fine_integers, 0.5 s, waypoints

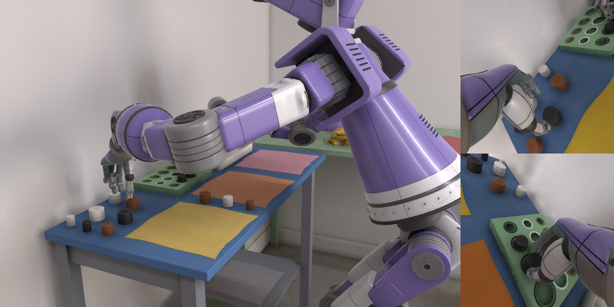R 579 -28 48, 0 0 -100, 78 62 0, 27, tips 15 25 125, 24 65 126, 6 67 125, -10 43 55. L 553 302 87, 0 0 -100, -93 37 0, 55, tips 15 -12 124, 24 -82 125, 6 -82 125, -10 -40 66. Base. Camera -226 1071 484, 49 -83 -27, -86 -50 -2
57870,-2754,4763,13630,28273,60,2663,1486,2453,12459,2403,6548,12582,611,6683,12511,-990,4289,5538,55261,30199,8655,17652,-25973,-58,5539,1504,-1188,12438,2374,-8230,12533,629,-8224,12511,-1003,-4026,6599,0,0,0

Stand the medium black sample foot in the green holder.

57890,-2766,4153,13635,28270,55,1166,1741,4039,12052,2231,5453,12281,581,6246,12350,-986,4227,5588,55260,30189,8658,17679,-25964,-61,5546,1516,-1166,12438,2371,-8286,12496,631,-8239,12522,-1032,-4027,6626,-11,4,0
